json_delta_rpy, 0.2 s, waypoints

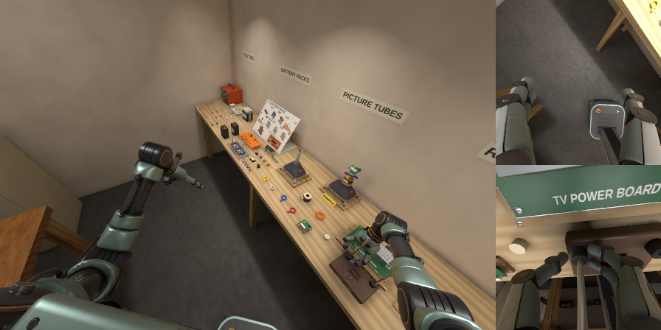R 477 -380 52, -20 27 -94, -80 -59 0, 28, tips 0 -24 145, 12 22 146, -12 22 147. L 539 366 302, 31 2 -95, -1 -100 -3, 126, tips 0 75 145, 12 -74 147, -12 -74 147. Base. Head 11 43. Camera 136 15 853, 71 13 -69, 18 -98 0

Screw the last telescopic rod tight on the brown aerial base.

{"right": {"position": {"x": 0.8, "y": 2.5, "z": 0.6}, "rotation": {"roll": -0.2, "pitch": 0.3, "yaw": 52.7}, "grip": 0.25, "thumb": {"thumb_x": 0.0, "thumb_y": -0.9, "thumb_z": -0.1}, "index": {"index_x": 0.0, "index_y": 3.3, "index_z": 0.0}, "middle": {"middle_x": 0.0, "middle_y": 1.6, "middle_z": 0.0}}, "left": {"position": {"x": -1.0, "y": 0.1, "z": 0.4}, "rotation": {"roll": -0.3, "pitch": 0.3, "yaw": 0.2}}, "base": {"forward": -0.4, "left": -0.4, "turn_left": 0.0}}
